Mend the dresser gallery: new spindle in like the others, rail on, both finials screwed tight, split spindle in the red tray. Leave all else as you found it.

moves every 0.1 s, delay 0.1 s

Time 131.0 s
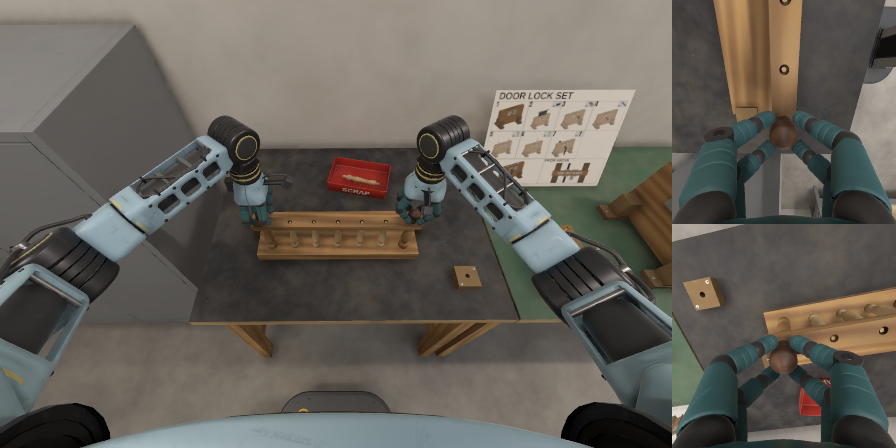C555 R548635354500600500400500497012t519486630i519514630m481512630r481488630e586588287 L456635353500600500521500402017t518516631i519483631m481484631r481517631e413583290 E500555

R500499498500425500500 L500499498501425500500e507510497
R500499498500424500500m500501500r500503499 L500499498501424500500
R500499498500424500500 L499500498500424500500
R500499499500424500500 L499500498500424500500
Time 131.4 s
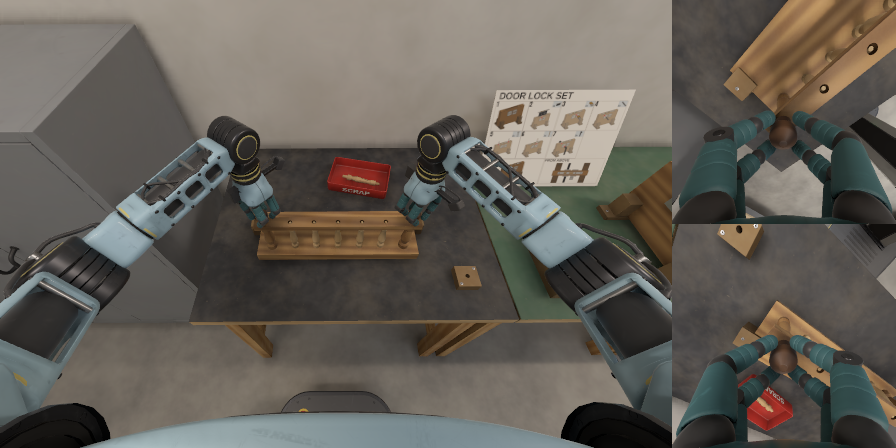C555 R548634354500600500442500419012t519486630i519514630m481512630r481489629e588584288 L456634353500600500590500456017t518516631i519483631m481484631r481517631e415587289 E500555

R500500499500425500500 L500500499500424500500
R500499499500425500500 L500499499500424501500e512510497
R500499499501428500500 L500499499500428501500
R500499498501447500500r500501500 L500500498500447501500
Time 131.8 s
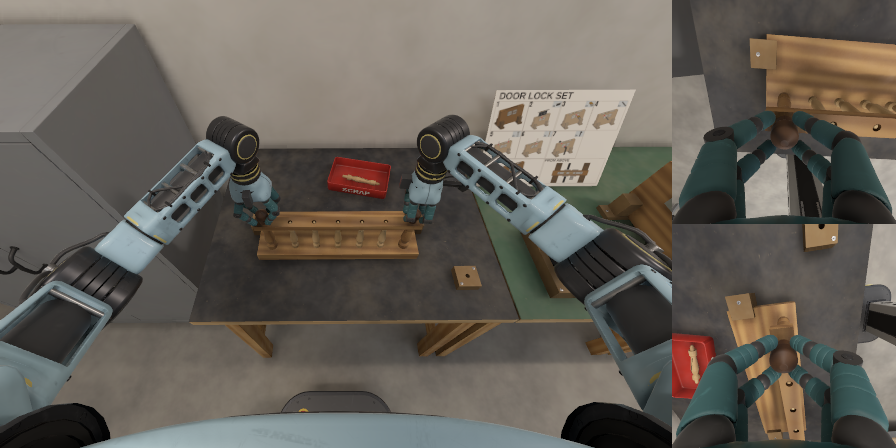C555 R548635354500600500508500400012t519486630i519514630m481512630r481490629e590581289 L456634354500600500597500526017t518516631i519483631m481484631r481517631e418591287 E500555

R500499498500469500500
R500499498500486500500
R500499499
Rr500499500
